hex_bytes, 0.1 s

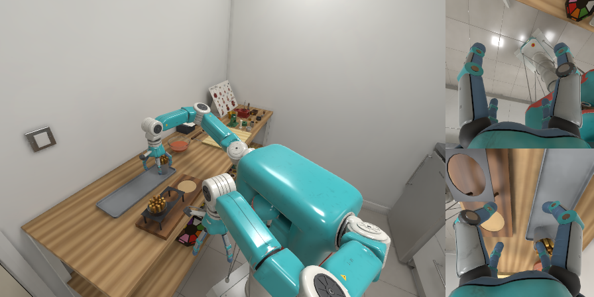R -281 606 781, 1 100 1, -39 -1 92, 94, tips 0 -54 123, 54 0 123, 0 54 123, -54 0 123. L 11 571 378, 0 100 0, -58 0 81, 126, tips 0 73 123, 73 0 123, 0 -73 123, -73 0 123. Base. Camera 1638, 3 53 85, 100 -6 0

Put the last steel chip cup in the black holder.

7BB9558178098028013FD800800800800800800800800800800800800800800800800800800000800800800800800800800800800800800800800800800
